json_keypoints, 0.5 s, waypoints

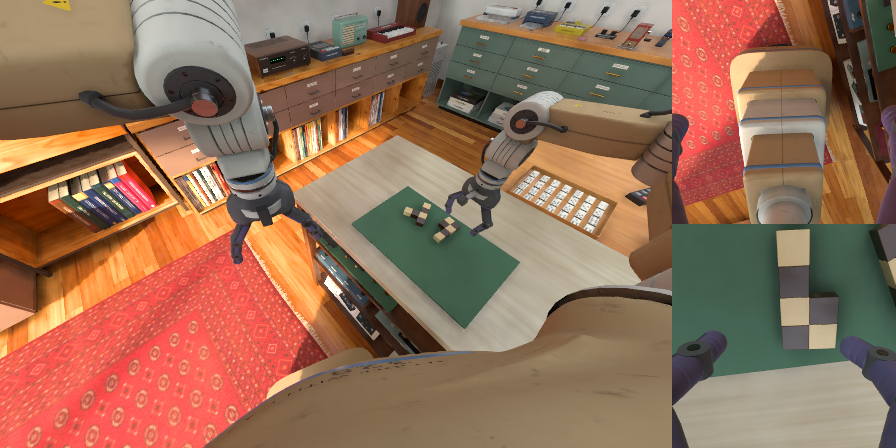R 355 -532 68, -1 1 -100, 99 12 0, 76, tips 0 -47 146, 0 46 146. L 347 -26 235, 0 0 -100, 0 -100 0, 126, tips 0 75 146, 0 -74 147. Base. Camera 102 -49 583, 58 -21 -79, -36 -93 -1
{"right": {"points": [355.8, -532.3, 187.7, 307.3, -537.6, 67.9, 403.0, -525.6, 67.5], "thumb": [0.0, -46.9, 145.8], "index": [0.0, 46.2, 146.5]}, "left": {"points": [347.7, -25.7, 354.7, 347.5, -98.6, 234.7, 347.4, 47.5, 234.8], "thumb": [0.0, 74.6, 146.0], "index": [0.0, -74.1, 146.5]}, "base": [0.0, 0.0, 0.000]}

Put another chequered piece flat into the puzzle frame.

{"right": {"points": [375.3, -517.9, 176.6, 327.3, -527.3, 56.8, 422.1, -507.5, 56.4], "thumb": [0.0, -47.0, 145.8], "index": [0.0, 46.6, 145.9]}, "left": {"points": [347.2, -25.9, 354.6, 346.8, -98.6, 234.4, 346.7, 47.5, 234.8]}, "base": [0.0, -0.1, 0.000]}
